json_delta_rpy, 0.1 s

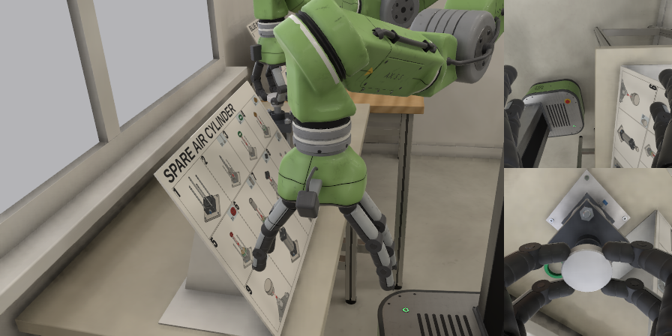R 484 43 989, -1 0 -100, -60 80 0, 25, tips 19 -21 130, 18 20 130, -18 19 129, -18 -20 130. L 371 610 983, 0 0 -100, 98 -18 0, 126, tips 18 74 147, 18 -74 147, -18 -74 147, -18 74 147. Base. Camera 358 1086 1339, 17 -88 -44, -99 -15 -8

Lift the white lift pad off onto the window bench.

{"right": {"position": {"x": 0.0, "y": -0.1, "z": 5.0}, "grip": 0.08, "thumb": {"thumb_x": 0.0, "thumb_y": 1.0, "thumb_z": 0.0}, "index": {"index_x": 0.0, "index_y": -2.0, "index_z": -0.9}, "middle": {"middle_x": 0.0, "middle_y": -2.0, "middle_z": 0.0}, "ring": {"ring_x": 0.0, "ring_y": 1.0, "ring_z": 0.0}}}
